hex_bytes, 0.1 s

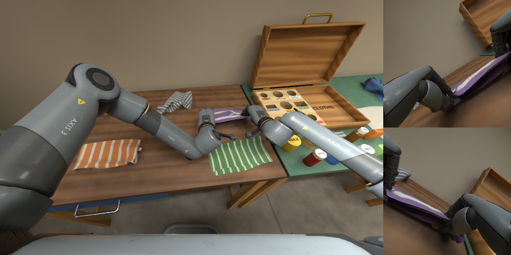R 254 530 477, -13 87 48, -4 -49 87, 0, tips 14 39 124, 24 53 125, 6 53 126, -13 48 121. L 82 531 460, 9 86 51, 10 50 -86, 0, tips 17 -35 124, 24 -51 125, 6 -51 125, -13 -48 121. Base. Head 0 52. Camera 1416, 0 79 62, 100 0 0

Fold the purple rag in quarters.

7F97EF801800800800FFA8008008008008008008008008008008008007FF80D806800800800FF6800800800800800800800800800800800800800800800800800
